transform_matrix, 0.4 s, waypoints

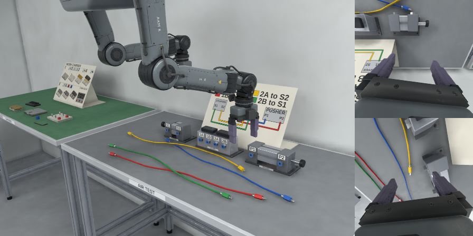R 408 -238 130, 0 0 -100, 100 -6 0, 94. L 490 254 239, 0 0 -100, 0 100 0, 94. Base. Camera -451 -1077 591, 53 79 -30, 82 -57 -5
right matrix: 0.060 0.998 0.001 0.408 0.998 -0.060 0.004 -0.238 0.004 0.001 -1.000 0.130; gripper: 0.094
left matrix: -1.000 0.000 0.000 0.490 0.000 1.000 0.000 0.254 0.000 0.000 -1.000 0.239; gripper: 0.094
base: 0.000 0.000 0.000

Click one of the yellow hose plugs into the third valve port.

right matrix: 0.238 0.971 0.001 0.390 0.971 -0.238 0.004 -0.242 0.004 0.000 -1.000 0.117
